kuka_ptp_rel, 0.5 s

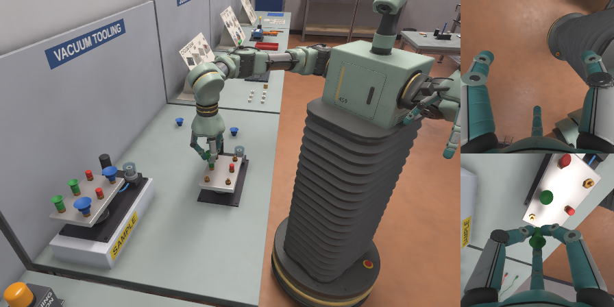R joints 97 13 -87 52 -128 121 47, 634 -114 180, -1 0 -100, -66 75 1, 12, tips 0 -14 145, 12 7 146, -12 7 145. L joints 134 69 -85 127 -110 152 -85, 268 327 345, 0 0 -100, 0 -100 0, 142, tips 0 82 147, 71 -41 147, -71 -41 147. Torso joints 371. Base. Camera 1018 503 700, -49 -66 -57, -80 60 1

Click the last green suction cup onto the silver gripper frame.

R: PTP_REL {A1 -2.22, A2 -1.22, A3 0.13, A4 -2.21, A5 -0.71, A6 -2.29, A7 2.18}
R: GRIP(0.0)
